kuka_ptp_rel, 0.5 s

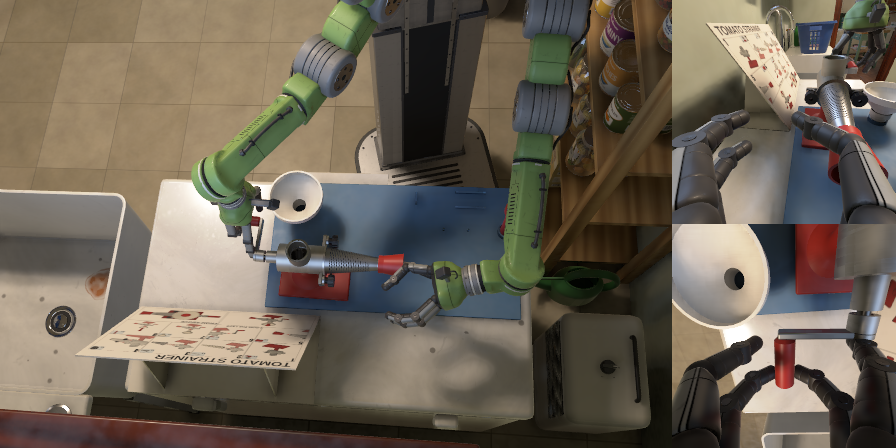R joints 47 -28 85 46 46 -131 16, 336 -486 141, -3 -1 -100, 96 -28 -3, 87, tips 18 -29 147, 18 74 147, -18 16 146, -18 -15 146. L joints -19 32 18 24 104 -84 7, 563 -214 156, -5 -96 -26, -99 7 -8, 42, tips 19 15 146, 18 -44 147, -18 -44 146, -18 74 147. Torso joints 833. Base. Camera 864 -248 1424, -35 -4 -94, 16 98 -10

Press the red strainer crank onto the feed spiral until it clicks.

R: PTP_REL {A1 2.44, A2 3.51, A3 -1.68, A4 -1.90, A5 -0.13, A6 0.08, A7 -2.51}
R: GRIP(88.0)
R: SET_index({index_x 0.0, index_y -9.6, index_z 5.4})
L: PTP_REL {A1 3.90, A2 -0.60, A3 0.61, A4 0.40, A5 0.71, A6 -4.74, A7 1.62}
L: GRIP(42.9)
L: SET_ring({ring_x 0.0, ring_y 0.7, ring_z -1.4})
